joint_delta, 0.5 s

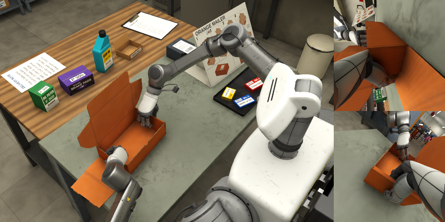R joints 82 48 -111 76 -30 42 90, 624 -116 47, 0 -3 -100, -13 99 -3, 11, tips 16 32 133, 24 58 132, 9 58 132, -12 53 68. L joints 29 47 -59 115 6 -39 -12, 629 127 28, 76 12 -64, -15 99 0, 0, tips 17 -41 134, 25 -53 135, 3 -55 134, -11 -55 131. Torso joints 712. Base. Camera -33 510 1087, 46 -51 -73, -75 -66 -1

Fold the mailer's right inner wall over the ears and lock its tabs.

R484525529505524522472499t500508498i501505501m498503501r502491502 L492498503495490509499500t504457475i493527485m502512493r500506497 B500500500
